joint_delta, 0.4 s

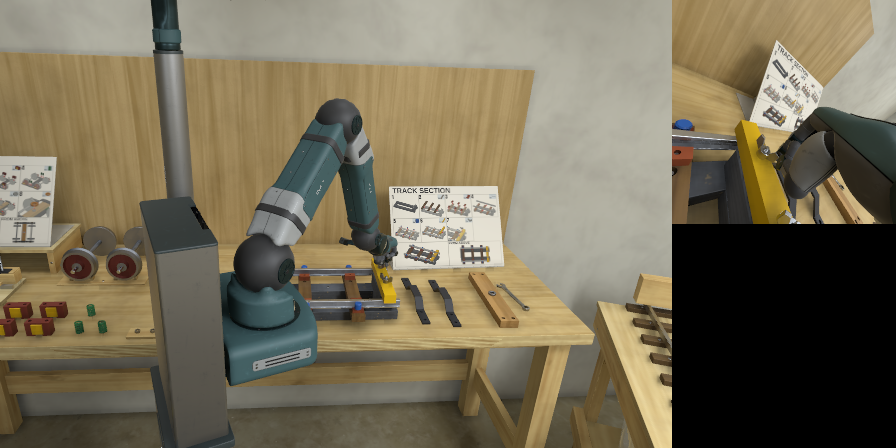R joints -32 40 120 -35 6, 545 321 127, 24 22 -94, 85 42 32, 0, tips 21 44 80, 17 51 126, 6 44 75. Torso joints 704. Base. Camera -188 -799 781, 41 83 -37, 90 -43 4

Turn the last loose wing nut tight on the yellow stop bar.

R465497512490500500t500500500i500498499m500499500 B500500500
